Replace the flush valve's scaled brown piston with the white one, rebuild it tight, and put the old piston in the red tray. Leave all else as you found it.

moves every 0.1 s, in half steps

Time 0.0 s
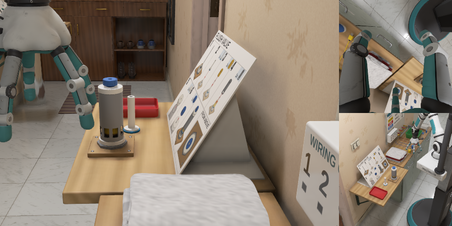C520 R450549388500600500518500598158t500410647i585472647m553573647r447573647l415472647e404400418

R497498501
R499498513500502500500t500504500i496501500m498497500r502497500l504501500
R504498533500506500500t500507500i493502500m496494500r504494500l507502500
R509498559500512500500t500510500i491503500m494492500r506492500l509503500
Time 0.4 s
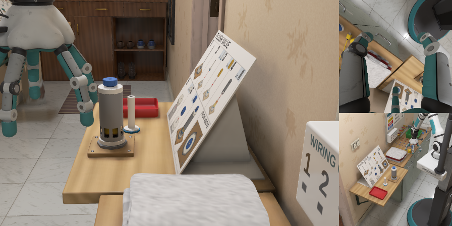C520 R451549393500600500521500598152t500416647i580474647m549568647r451568647l420474647e404400420

R514500585500518500500t500510500i491503500m494492500r506492500l509503500
R516500603500520500500t500508500i490503500m494492500r506492500l510503500
R515498607501518498500t500506500i490504500m494492500r506492500l510504500
R515500607501518498500t500505500i490504500m494491500r506491500l510504500
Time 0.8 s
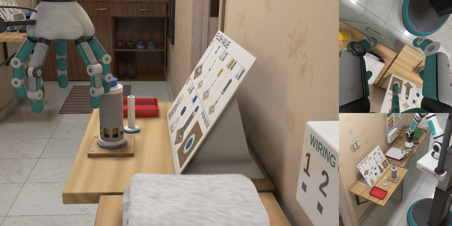C520 R454549415500600499535500594128t500426647i568478647m542558647r458558647l432478647e407398431

R515500607500520500500t500506500i490504500m494491500r506491500l510504500
R518500606502520501500t500507500i490503500m494491500r506491500l510503500
R518500606503520499500t500507500i489503500m493491500r507491500l511503500
R515502607503520499500t500508500i489503500m493491500r507491500l511503500
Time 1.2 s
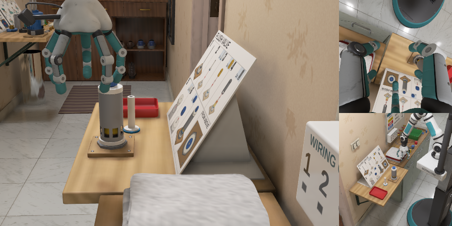C520 R459549439500600499549501587105t500435647i555482647m534547647r466547647l445482647e409397443

R515502607503520499500t500508500i489503500m493491500r507491500l511503500
R516502605501520498500t500509500i489504500m493491500r507491500l511504500
R516502605501518498500t500509500i489504500m493491500r507491500l511504500
R516504603503518499500t500509500i495502500m497495500r503496500l505502500
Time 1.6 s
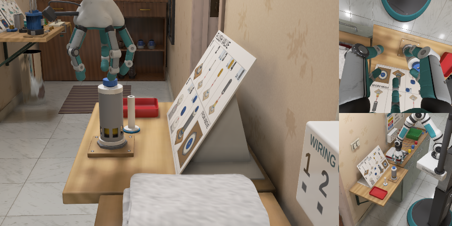C520 R462550463500600499561501579080t500446647i543486647m526537647r474537647l457486647e412399455

R515504595503520499500t500510500i495502500m497495500r503495500l505502500
R512506577502518501500t500510500i496501500l504501500
R508508553502514501500t500502499i497501499m498498499r502497499l503501499
R504506528t500508497i487504496m492489496r508489496l513504496
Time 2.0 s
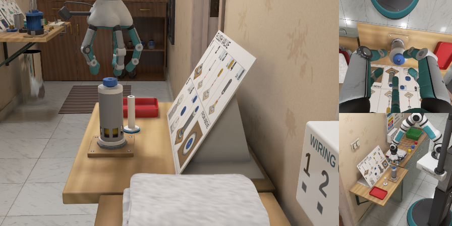C520 R465552478499600499570501571069t500454647i538488647m524533647r476533647l462488647e414402465

Rt500503500i499500500m499499500r501499500l501500500
R498498499501500498500t500504501i502499501l498499501
Rt500501500i500500501m500500501r500500501l499500500
Rt500500501i501500500m500501500r500501500l499500500
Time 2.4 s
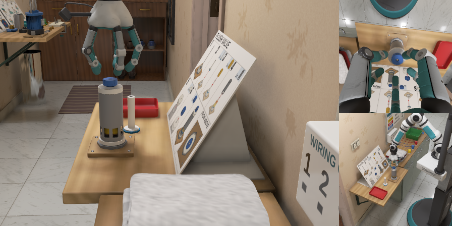C520 R465552478500600500571500571061t500459646i536488646m522530646r478530646l464488646e414402465

R495502501500510500500t500503500i496501500m498497500r502497500l504501500
R491508504500524500500t500504500i496501500m497496500r503496500
R490514505500532500500t500505499
R491520504500536500500t500505500i497501500l504501500
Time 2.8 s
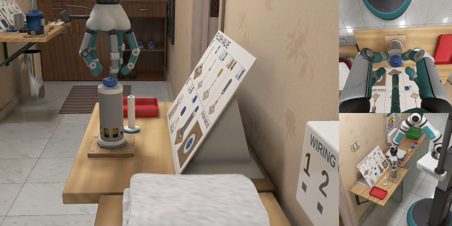C520 R464555480500600499582501557052t500463646i532489646m519527646r481527646l467489646e415403466

R492518502501556498500t500504500
R496508500501584498500t500504500
R497502498500600500500t500503499i493502498m496494498r504494498l506502498
R497502498500604500500t500501500i499500500m500499500r500499500l500500501
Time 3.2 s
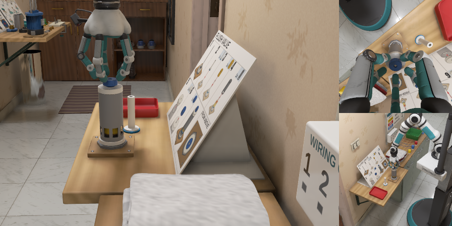C520 R463557480500600499600500496045t500468646i528491646m517524646r483524646l472491646e416405467

R497502498500606500500t500502499i497501499m498497499r502497499l503501499
R498502499501606498500t500500501i503499501m502503501r498503501l498499501
R499502497501606498500
R497502498500604500500
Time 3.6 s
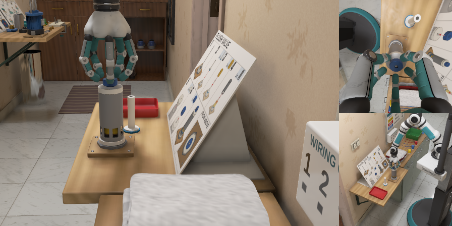C520 R463558480500600500567500425047t500468647i530490646m519525646r481525646l471490646e417405467

R498502499500604500500
R498502499500606500500l499500500
R498502499501606498500
R498502499501606498500
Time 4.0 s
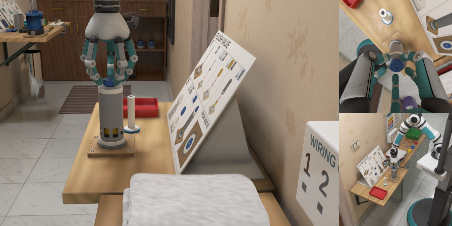C520 R463559480500600500493500400048t500468647i530490646m519526646r481526646l470490646e417406467

R497502498500606500500
R498502496500604500500
R498502499500604500500
R498502499500604500500
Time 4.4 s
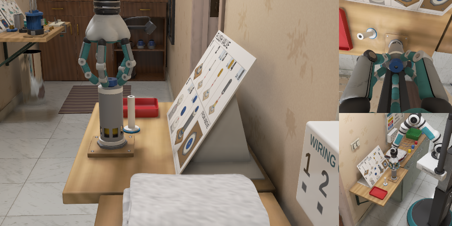C520 R463560480500600500431500428048t500468647i530490646m519526646r481526646l470490646e418407467

R498500499500578500500
R498498499500536500500
hold
hold
hold
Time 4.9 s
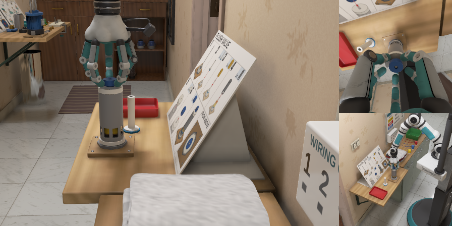C520 R463560480499600500410499457048t500468647i530490646m519526646r481526646l470490646e418407467

hold
R497498498
R495496497
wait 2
Rt500501500
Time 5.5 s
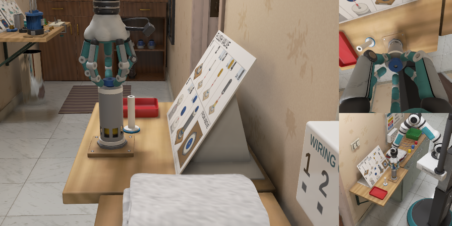C520 R463560480499600500410499457048t500468647i530490646m519526646r481526646l470490646e418406467

R499500497501498498500t500504500i497501500m498497500r502497500l503501500
R502500497501494498500t500508500i493502500m496495500r504495500l507502500
R502500497500490500500t500505500i490503500m494492500r506492500l510503500
R499500497500480500500t500506500i495502500m497496500r503496500l505502500
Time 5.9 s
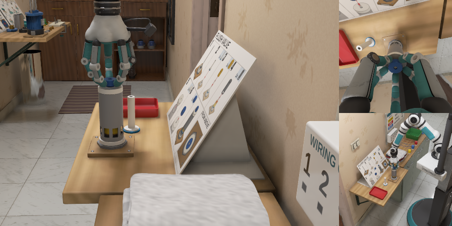C520 R463560480500600500413500451035t500475647i523492647m515521647r485521647l477492647e418407467

R498500499500448500500t500505500i495502500m497496500r503496500l505502500
R498498499500414500500t500504498i495502498m497496498r503496498l505502498
R497498498500398500500t500511494i484505491m491487492r510487492l516506491
R497498498500396500500t500516490i477507485m487481486r514481486l523508485
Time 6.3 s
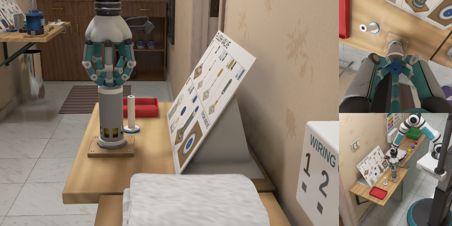C520 R464561480500600500459500409028t500478646i521494646m513518646r487518646l479493646e418407467

R497496498500396500500t500515492i478506487m488483488r513483488l521508487
R497496498500394500500t500516491i476506486m487481487r514481486l523509486
R497496498500394500500t500517490i475506484m486480485r514480485l524509484
R497496498500396500500i474506484
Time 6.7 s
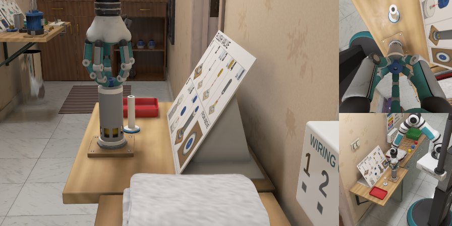C520 R464561480500600500537500407027t500478646i521494646m512517645r488518645l480493645e419407467

R497496498500396500500
R497494498500396500500r514479485l524510484
R497494498502396501500t500517490i473505483m485479485r515479484
R497496498502394501500
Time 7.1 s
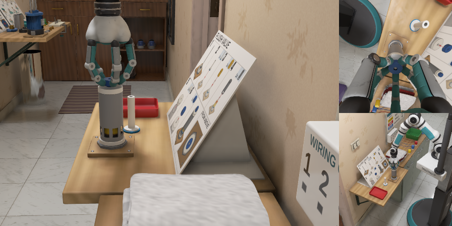C520 R464561480500600500587500452027t500479645i521494646m512518645r488518645l480493645e418407467

R497496498500394500500
R497496498500396500500
R497496498500396500500
R497496498500396500500
